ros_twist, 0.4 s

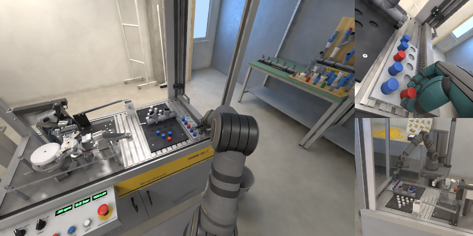R 484 -248 23, 0 0 -100, 94 -35 0, 21, tips 13 23 104, 18 56 105, 4 57 105. Base. Camera 16 122 619, 69 -33 -65, -43 -90 0

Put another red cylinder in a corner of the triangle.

twist: {linear: {x: 0.000, y: 0.001, z: -0.004}, angular: {x: 0.00, y: 0.00, z: 0.00}}
gripper: {position: 0.012}
thumb: {thumb_x: -0.001, thumb_y: 0.007, thumb_z: -0.002}
index: {index_x: -0.002, index_y: -0.005, index_z: -0.002}
middle: {middle_x: 0.000, middle_y: 0.000, middle_z: 0.000}
cmd_vel: {linear: {x: 0.000, y: 0.000}, angular: {z: 0.000}}
